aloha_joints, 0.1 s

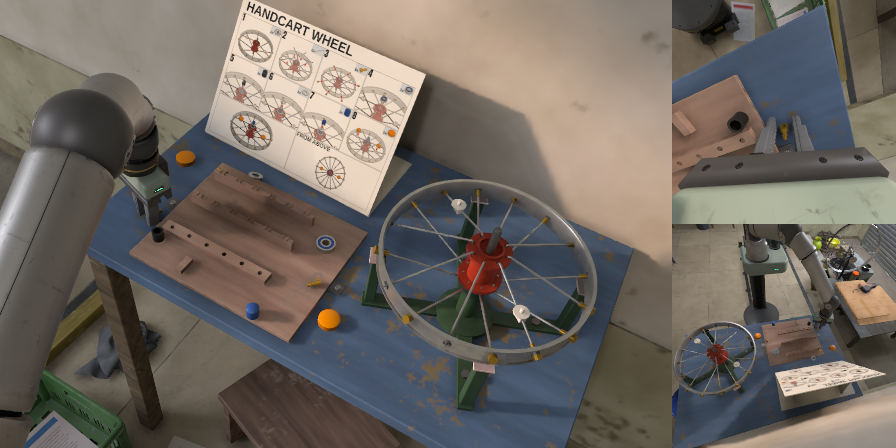R joints -15 64 20 71 -24 49 58, 615 281 4, -1 0 -100, 32 95 0, 22. Torso joints 547. Camera 37 -334 916, 61 26 -75, 48 -87 9
[-0.261, 1.124, 0.343, 1.242, -0.414, 0.848, 1.020, 0.20, 0.547]

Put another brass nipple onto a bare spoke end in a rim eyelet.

[-0.262, 1.124, 0.343, 1.242, -0.413, 0.849, 1.019, 0.00, 0.547]
